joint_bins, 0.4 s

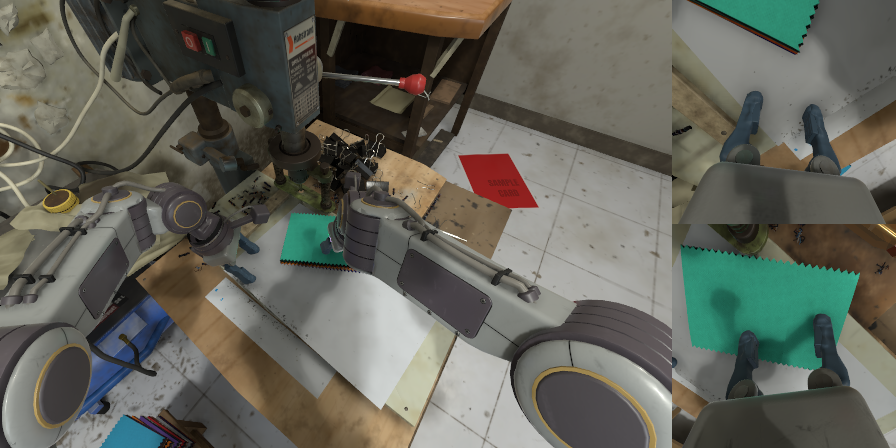R joints 128 -6 39 69 37 -34 -19, 535 -36 648, 36 10 -93, 25 -97 0, 62. L joints 124 1 -8 62 -49 -54 -53, 510 146 629, 0 -35 -94, -100 1 0, 46. Torso joints 93. Base. Head -3 54. Camera 234 -3 1127, 58 -3 -81, -5 -100 0

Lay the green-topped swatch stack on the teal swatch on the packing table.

151 157 137 190 141 148 155 220 128 128 128 128 128 128 128 163 128 128 128 128 128 128
